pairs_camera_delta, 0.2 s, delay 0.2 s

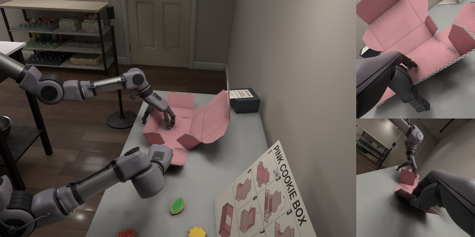R -70 151 961, 6 40 92, 13 -91 39, 1, tips 15 37 125, 21 53 126, 5 53 126, -11 40 66, -27 38 60. L -88 24 1191, -8 87 48, -99 -13 7, 96, tips 16 12 121, 25 -99 127, 5 -107 124, -16 -106 122, -40 -102 103. Base. Camera 1506, 2 -83 -56

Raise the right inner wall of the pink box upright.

R: position x=-1 y=+1 z=+0 rotation rx=+0.0 ry=+0.0 rz=+0.1 grip=-1 thumb thumb_x=+2 thumb_y=+19 thumb_z=-8 index index_x=-1 index_y=-9 index_z=-4 middle middle_x=+0 middle_y=-6 middle_z=-5 ring ring_x=+0 ring_y=+0 ring_z=-4 little little_x=+0 little_y=+0 little_z=-4 | L: position x=-5 y=+7 z=+3 rotation rx=-0.2 ry=-1.1 rz=+1.5 grip=-1 thumb thumb_x=+0 thumb_y=+0 thumb_z=+0 index index_x=+0 index_y=-2 index_z=-1 middle middle_x=+0 middle_y=+3 middle_z=+2 ring ring_x=+0 ring_y=+0 ring_z=+0 little little_x=+0 little_y=-1 little_z=+0 | base forward=+0 left=+0 turn_left=+0.0
